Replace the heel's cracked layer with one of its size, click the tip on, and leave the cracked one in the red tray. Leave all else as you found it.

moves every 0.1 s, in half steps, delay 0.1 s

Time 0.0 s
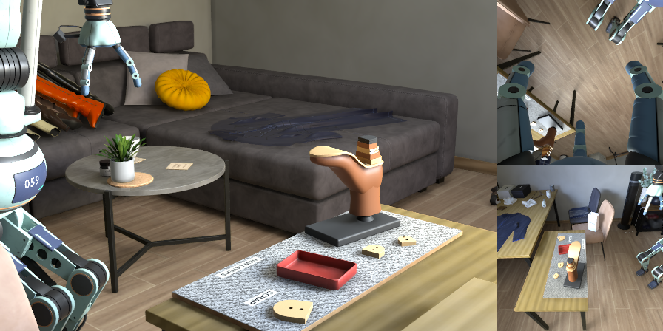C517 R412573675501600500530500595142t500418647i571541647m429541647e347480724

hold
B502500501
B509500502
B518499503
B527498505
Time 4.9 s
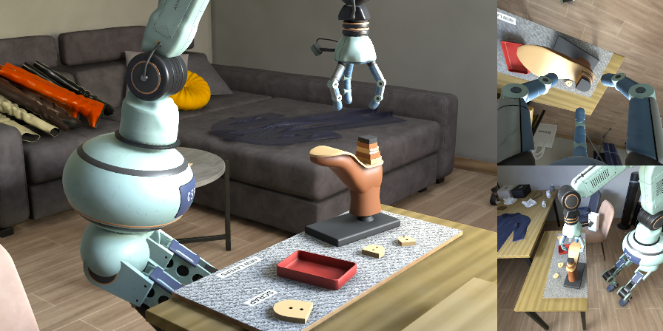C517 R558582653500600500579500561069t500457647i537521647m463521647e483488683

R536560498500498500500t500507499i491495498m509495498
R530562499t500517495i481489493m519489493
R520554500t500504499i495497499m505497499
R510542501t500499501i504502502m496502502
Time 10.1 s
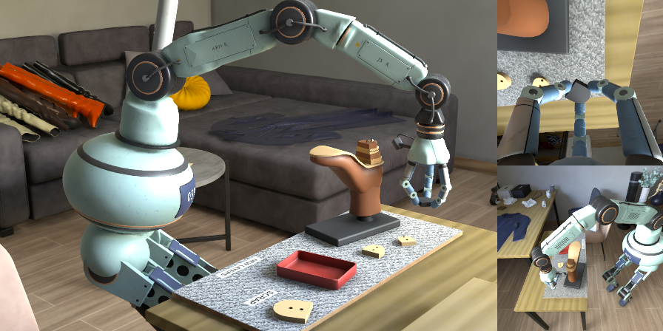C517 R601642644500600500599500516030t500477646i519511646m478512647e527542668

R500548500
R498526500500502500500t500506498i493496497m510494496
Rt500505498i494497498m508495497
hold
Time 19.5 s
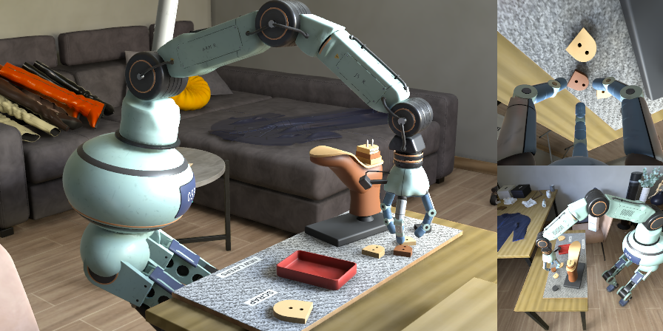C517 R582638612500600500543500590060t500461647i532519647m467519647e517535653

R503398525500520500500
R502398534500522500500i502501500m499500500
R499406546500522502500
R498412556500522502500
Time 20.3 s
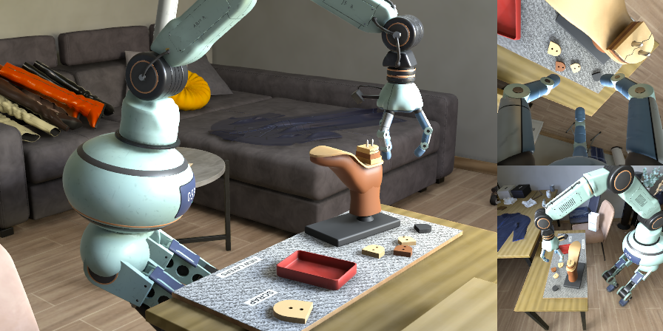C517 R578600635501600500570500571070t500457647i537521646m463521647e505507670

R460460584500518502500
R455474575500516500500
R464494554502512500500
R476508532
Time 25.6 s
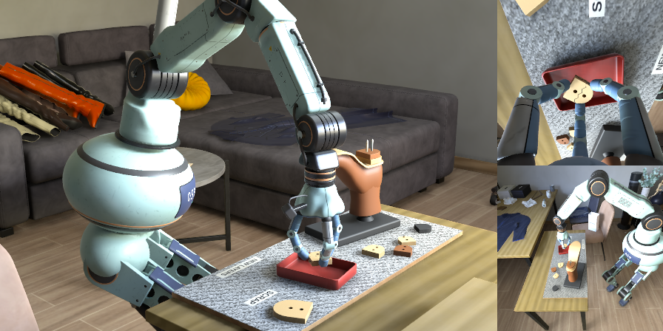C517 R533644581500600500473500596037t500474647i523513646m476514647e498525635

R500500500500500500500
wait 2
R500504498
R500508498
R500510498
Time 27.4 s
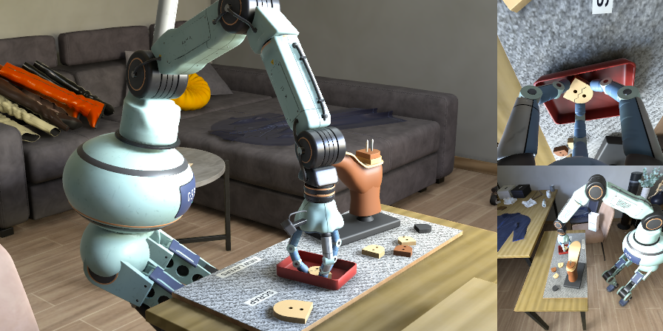C517 R533651580500600500473500596037t500474647i522513646m476514647e499530633

R500500500t500507498i494495498m508494497
hold
Rm508493497
hold
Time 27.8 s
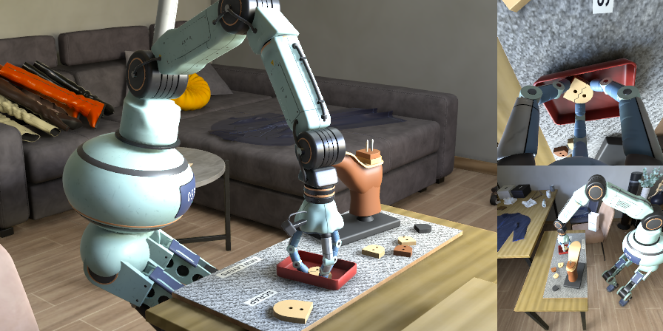C517 R533651580500600500473500596037t500474647i523513646m476514647e499530633

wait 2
R500500500t500504499i497498499m504496499
R500496500t500501500i499500500m501500500
R500490500t500498500i502501500m498501500
R500482500t500496500i504502500m497502500
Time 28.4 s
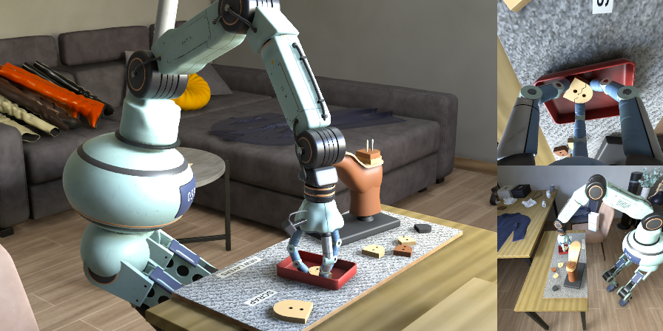C517 R533651580500600500473500596038t500473648i523513647m476514647e499529633

R500468500t500493499i505503499m495502499
R506456505t500495499i504502500m496502499
R526456523500496500500i502501500m499501499
R547464544500494500500
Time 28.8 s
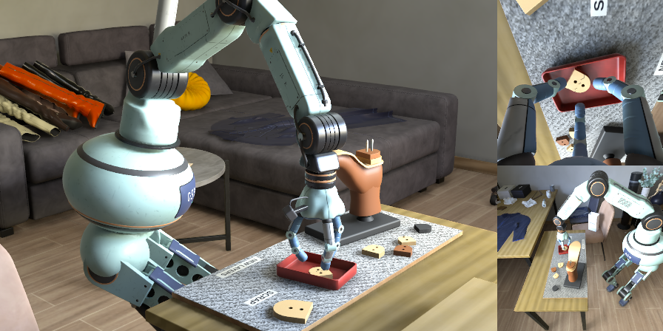C517 R534643581501600500473500596049t500467647i528516646m471516646e498525635

R563472562500494502500t500501500
R573482571500492502500
R578490571502490500500m500499500
R578494571502492500500
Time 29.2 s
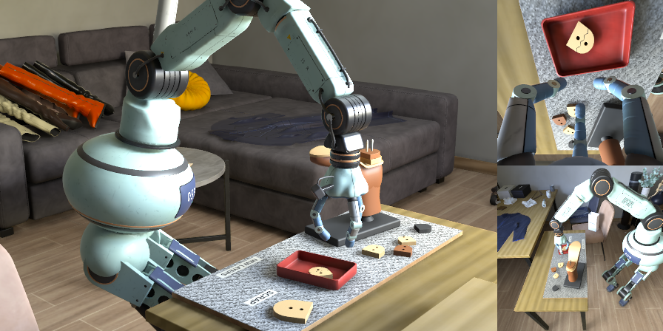C517 R551637597500600500466500594048t500468647i528516646m472517646e505521646

R575504571500492500500
R569510566500492498500
R551520548
R529524525500498500500
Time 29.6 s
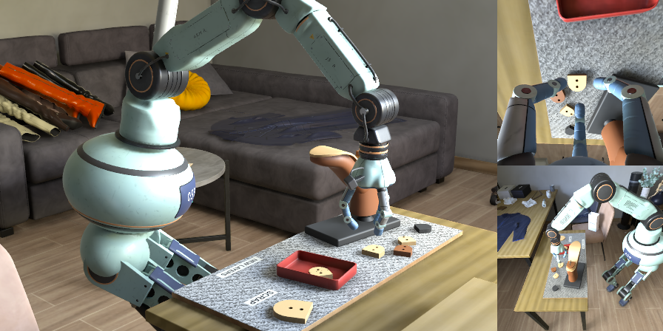C517 R564639610500600500462500592048t500468647i528516646m472516646e510523652

R513516512500498500500
hold
hold
hold
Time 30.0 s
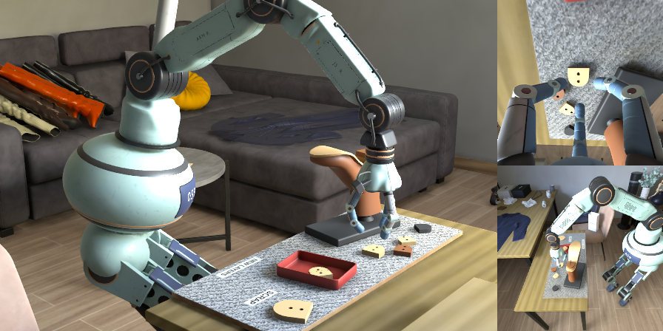C517 R567642612500600500461500592048t500468647i528516646m472516646e512526653

R500516496t500494500i505503500m495503500
R501530494
R501536494
R500534496
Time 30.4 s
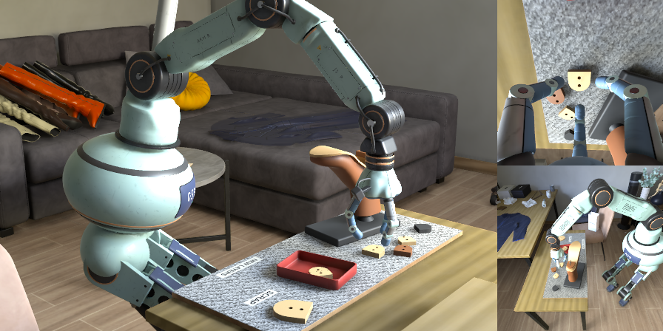C517 R567647611500600500461500592058t500463647i532518646m468518646e514530651

R500532500
R500526500
R500514500
hold
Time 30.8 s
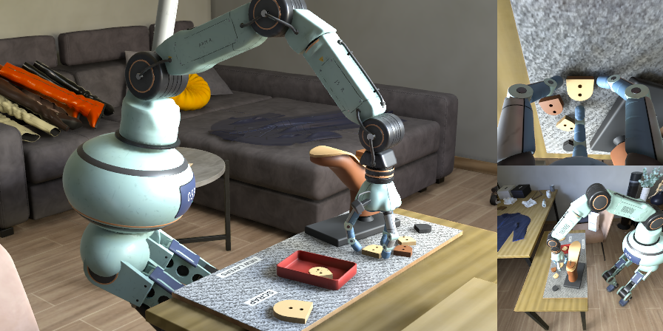C517 R567652611500600500461500592060t500462647i533519646m467519646e515533650

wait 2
R500502500
R500506500
R500508500
R500500500m500500501
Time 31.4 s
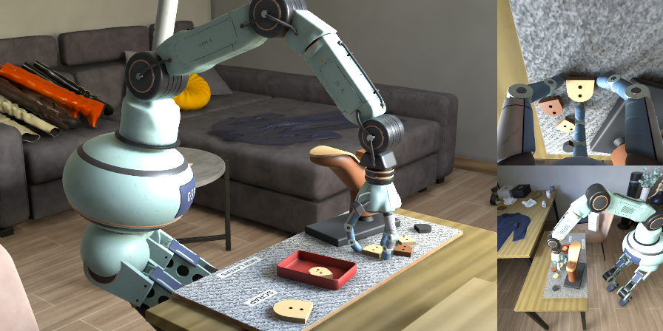C517 R567652611500600500461500592060t500462647i533519646m467519646e515533650

hold
R500500500
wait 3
Rt500505500i496498500m505498500
hold
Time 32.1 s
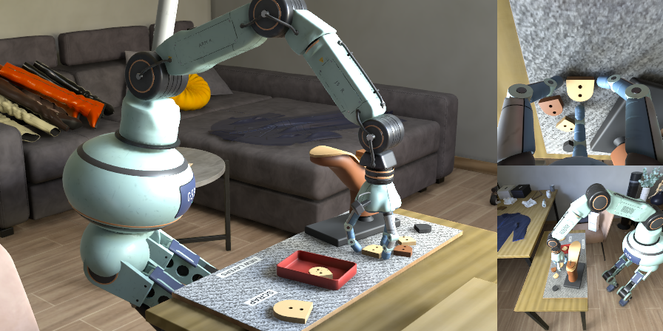C517 R567652611500600500461500592060t500462646i533519646m467519647e515533650

Rt500505500i496498500
Rt500505500i496498500m505497500
Rt500505500i496498500m505497500
Rt500505500i496498500
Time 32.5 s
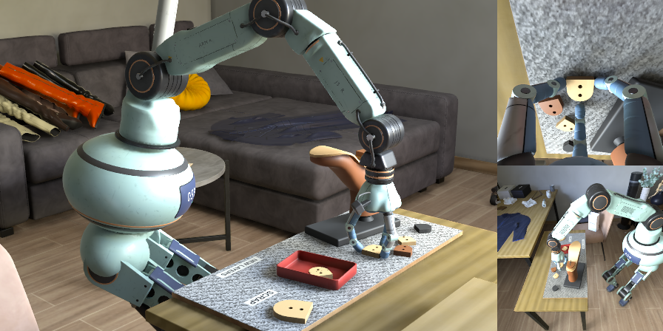C517 R567652611500600500461500592050t500469647i528517646m470517647e515533650

Rt500499500i501500500m505497500
Rm505497500
Rm505497500
Rm506497499
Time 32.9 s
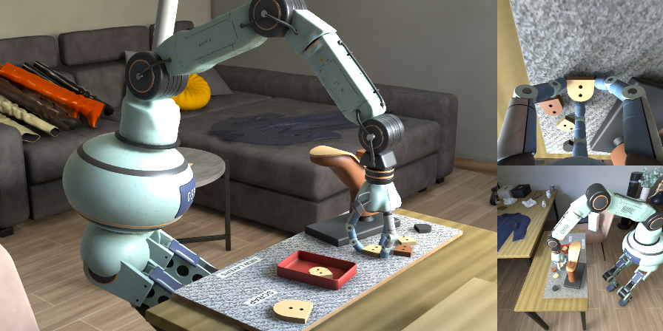C517 R567652611500600500461500592048t500468647i529517647m474515647e515533650

Rm506496499
Rm506497499
Rm505497500
Rm505497500
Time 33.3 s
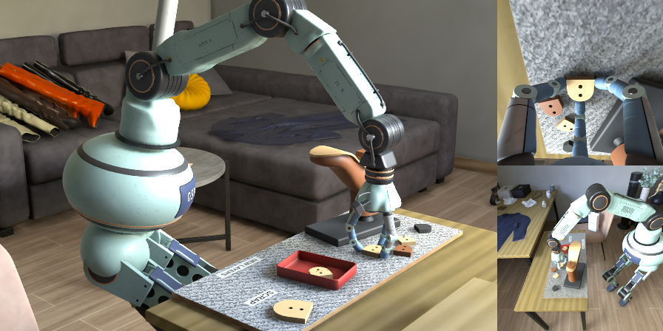C517 R567652611500600500461500592044t500468647i529517647m479512647e515533650

Rt500503499i497498499m503498498
Rt500506498i492496498m507496496
Rt500509497i489494496m509495495
Ri491495497
R500494500t500507498i491494497
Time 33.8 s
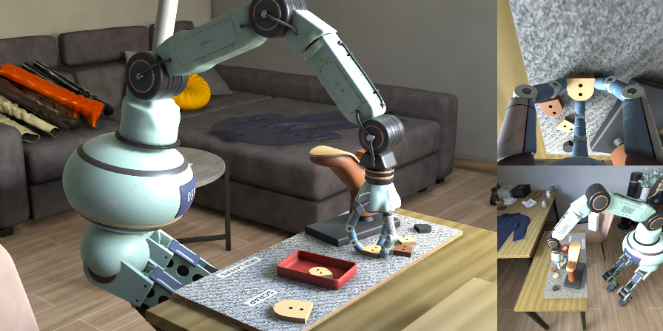C517 R567652611500600500461500592039t500470646i527516646m482511646e515533650

R500482500
R506464503500502500500
R515444506500504500500
R525430513500506500500
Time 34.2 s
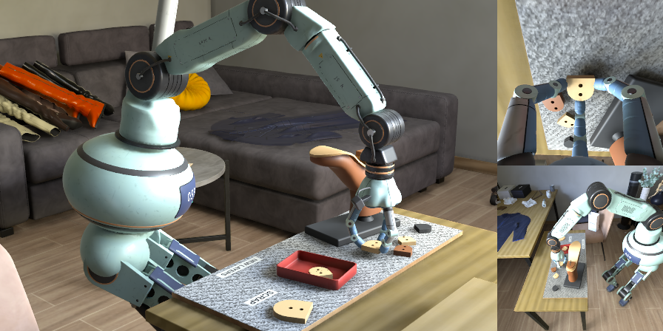C517 R568647612500600500462500592039t500470646i527516646m482510645e514529652

R532418522500508500500
R533414532500510500500
R530412542500510500500
R525412549502510500500
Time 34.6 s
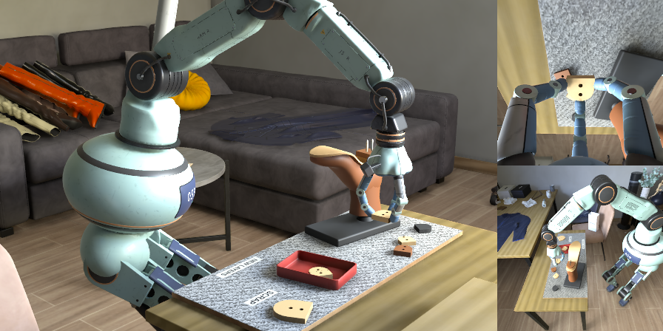C517 R574629618500600500468501595039t500470646i527516646m482510645e512520659

R514418554502512500500
R507420559500512500500
R499422566500512502500
R490426571500510502500
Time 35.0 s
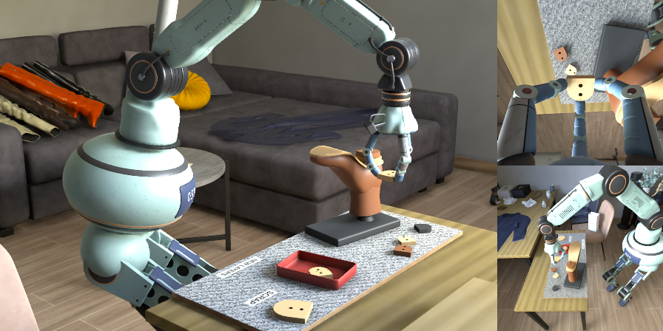C517 R577612628501600500475500597039t500470646i527516646m482510645e508512665

R484432575502510500500
R478444574502510500500
R472460571500508500500
R473484557500506500500m507496497
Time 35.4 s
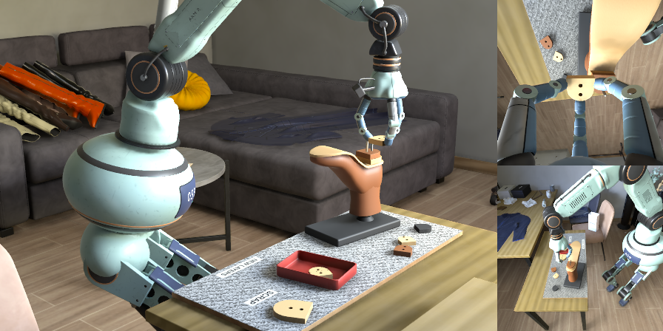C517 R572597646500600500484500599039t500470646i527516646m482510645e498499677

R482504538502504502500
R490516519502502502500
hold
hold
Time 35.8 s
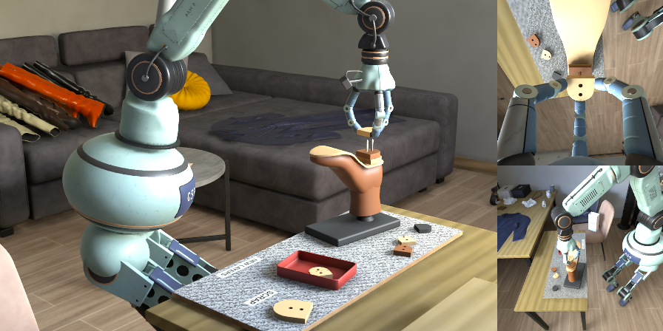C517 R569598654500600500487500599039t500470646i527516646m482510645e496497679

hold
hold
R500502500
R502506498
R502510498
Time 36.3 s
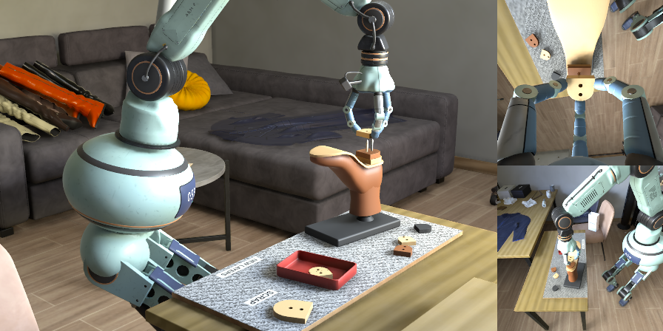C517 R569598654500600500487500599039t500470646i527516646m482510645e496497679

R502510498500502500500
R502510498m507497498
R502512498
R500512500
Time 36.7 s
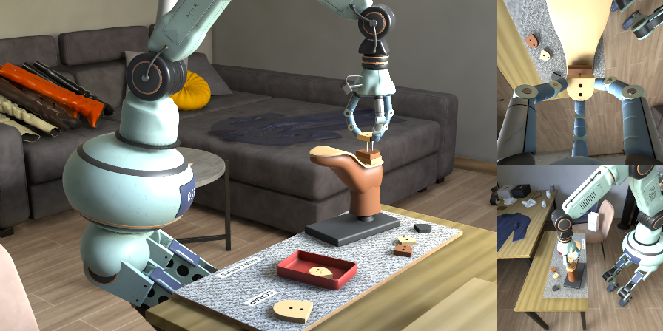C517 R569600653500600500488500599039t500470646i527516646m482511646e497498678

R500512500
R500510500
R500510500
R500510500
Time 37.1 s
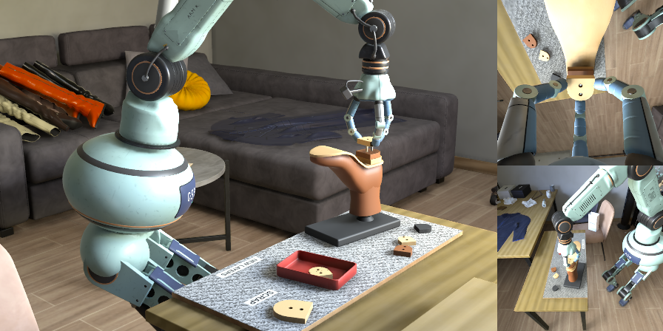C517 R569603653500600500488500599039t500470646i527516646m482511646e498499678

R500510500
R500510500
R500512500
R500512500
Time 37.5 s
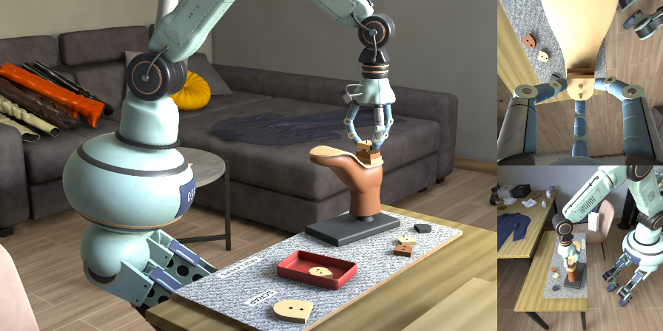C517 R569605653500600500488500599039t500470646i527516646m482511646e499499678

R500512500
R498508500
R498504500
hold
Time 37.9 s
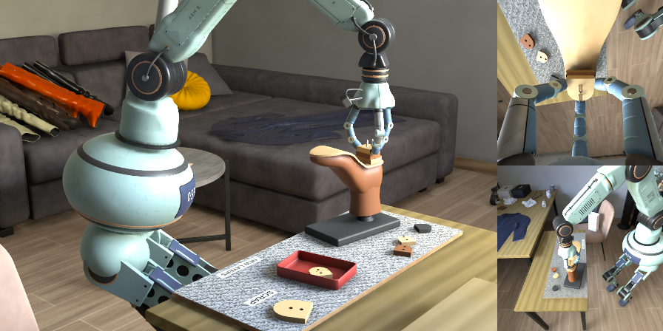C517 R569607653500600500488500599039t500470646i527516646m482511646e500500678

hold
R500502500t500505499i493495498m505497498
R500500500t500502499i498498499m502499499
R500494500t500499500i501501500m499501500
R500482500t500497500i503502500m497502500
R502460496500504500500t500495500i504502500m496503500
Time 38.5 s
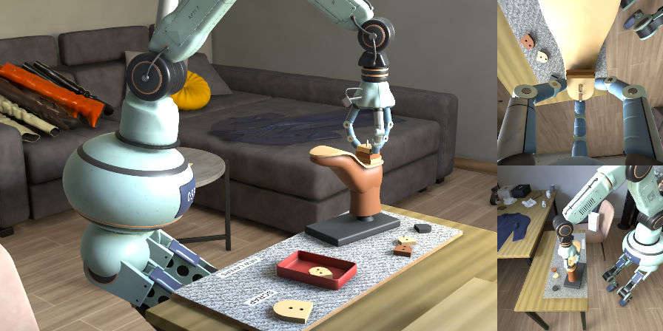C517 R569605653500600500488500599042t500469646i529517646m481511646e499500678

R507446489500508500500t500488500i510506500m484509500
R520452468500510500500t500492500i507504500
R532474447500512500500i504502500
R538508430500516500500
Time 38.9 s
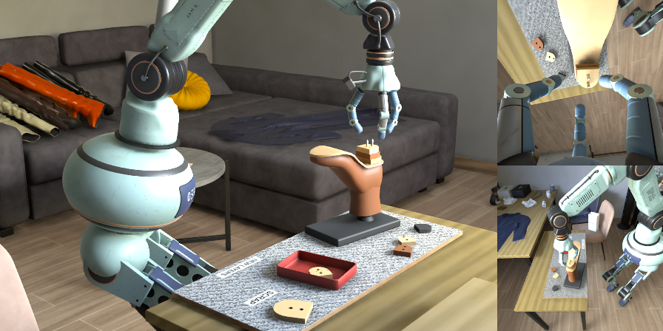C517 R573596647500600500495500600065t500459646i536521646m467519646e499500676

R539536420500520500500m498501500
R533556421500522500500
R529570425498524500500
R522578432498524498500
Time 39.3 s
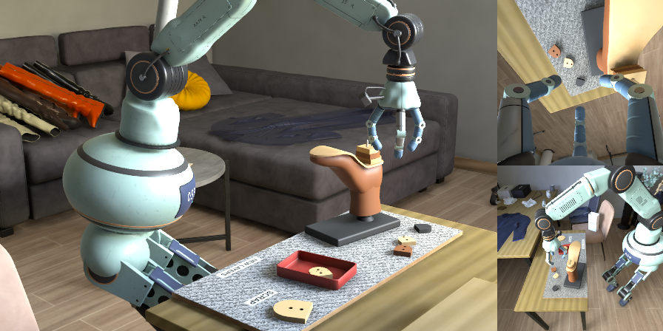C517 R581606630499600500511500599066t500459646i536521646m465520646e509513666

R515584435498524498500
R507588442500522498500
R502590448500520498500
R495592455498520500500
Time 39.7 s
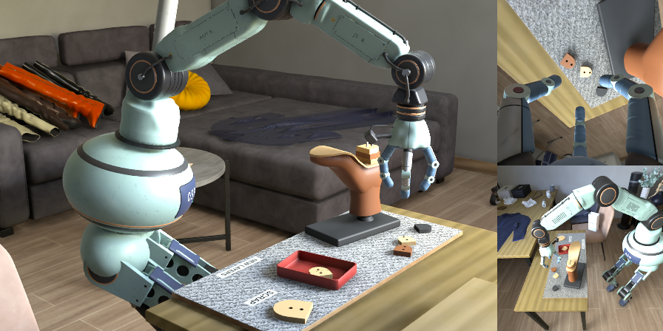C517 R583626616500600501528499596066t500459646i536521646m465520646e516528656

R492586465498516500500
R492568479498512498500
R493548489498508498500
R496522496
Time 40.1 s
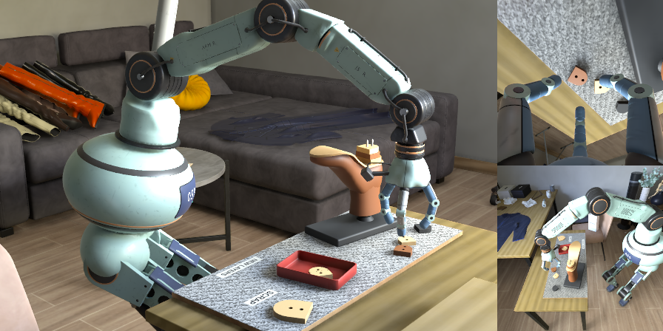C517 R582640611500600500537500593066t500459646i536521646m465520646e518536652

hold
R500500500500500500500
hold
R500502500t500504500i496498500m504498500
R502512500
R502524502m504498500
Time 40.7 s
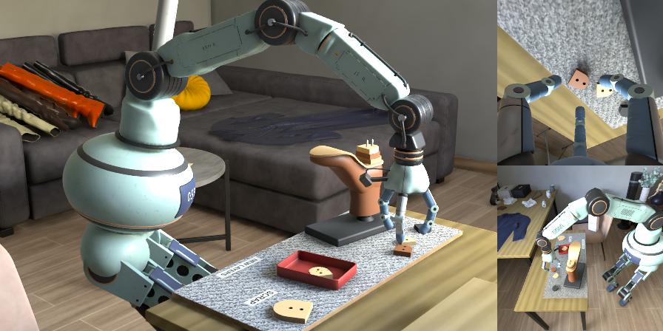C517 R582642611500600500538500593065t500460646i535521646m465520646e518538652

R500534502t500504500i497498500m504498500
R500540502t500504500i497498500m504498500
R500534500i497498500m504498500
R500524500t500504500i497498500m504498500
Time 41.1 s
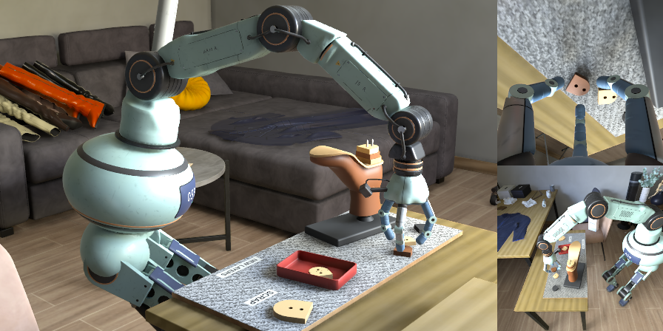C517 R582649611500600500538500593054t500465646i531518646m470518646e520542651

R500512500t500504500i497498500m504498500
Ri497498500m503498500
Rt500504500i497498500m503498500
Ri497498500m503498500
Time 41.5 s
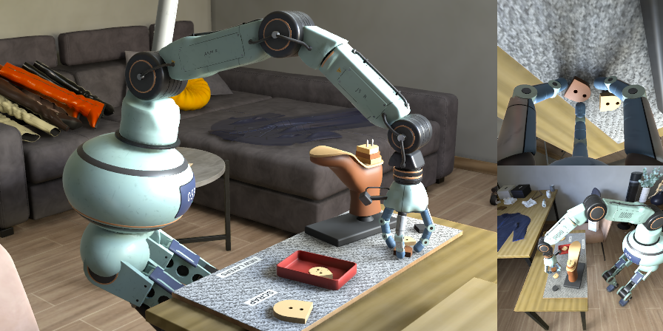C517 R582652611500600500538500593045t500470646i527516646m475515646e520544651

Rt500504501i497498501m503498501
Rt500504501i501501501m503498501
Rt500504500m504497500
Rt500505500m505497500
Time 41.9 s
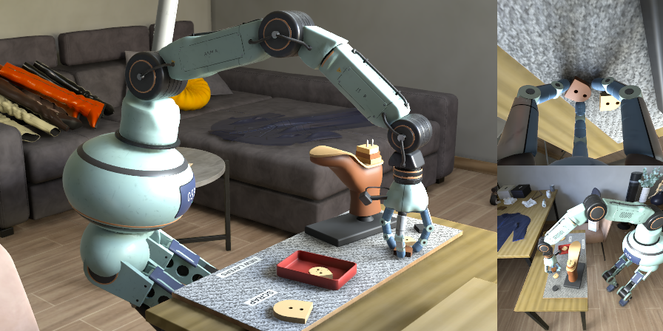C517 R582652611500600500538500593038t500474647i525515647m477514647e520544651

Rt500502499i498499499m503498499
Rt500505498i493496498m506496497
R498500500t500507497i489493496m511493495
R500488500t500508497i490494497m510493495
